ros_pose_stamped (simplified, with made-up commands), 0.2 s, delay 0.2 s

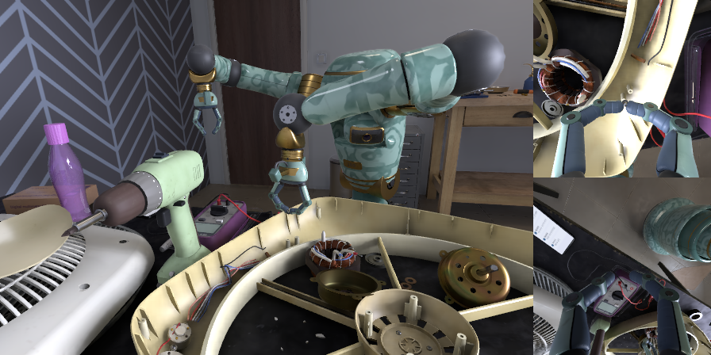R 399 -214 197, 0 0 -100, -94 33 1, 14, tips 0 -12 96, 0 12 97. L 447 134 91, 11 3 -99, 29 -96 0, 2, tips 0 9 84, 0 -4 85. Camera 787 506 323, -59 -75 -31, -77 63 -5
right_pose: {position: {x: 0.3990, y: -0.2144, z: 0.1970}, orientation: {x: 0.577, y: -0.817, z: -0.003, w: 0.001}}
right_gripper: {position: 0.0136}
right_thumb: {thumb_x: 0.0000, thumb_y: -0.0125, thumb_z: 0.0963}
right_index: {index_x: 0.0000, index_y: 0.0120, index_z: 0.0967}
left_pose: {position: {x: 0.4470, y: 0.1345, z: 0.0908}, orientation: {x: -0.988, y: -0.145, z: -0.058, w: 0.007}}
left_gripper: {position: 0.0016}
left_thumb: {thumb_x: 0.0000, thumb_y: 0.0086, thumb_z: 0.0842}
left_index: {index_x: 0.0000, index_y: -0.0038, index_z: 0.0845}

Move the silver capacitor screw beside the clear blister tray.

right_pose: {position: {x: 0.3991, y: -0.2146, z: 0.1970}, orientation: {x: 0.577, y: -0.817, z: -0.003, w: 0.001}}
right_gripper: {position: 0.0139}
right_thumb: {thumb_x: 0.0000, thumb_y: -0.0122, thumb_z: 0.0963}
right_index: {index_x: 0.0000, index_y: 0.0116, index_z: 0.0967}
left_pose: {position: {x: 0.4552, y: 0.1229, z: 0.0962}, orientation: {x: -0.999, y: 0.005, z: -0.045, w: 0.000}}
left_gripper: {position: 0.0000}
left_thumb: {thumb_x: 0.0000, thumb_y: 0.0067, thumb_z: 0.0826}
left_index: {index_x: 0.0000, index_y: 0.0000, index_z: 0.0823}
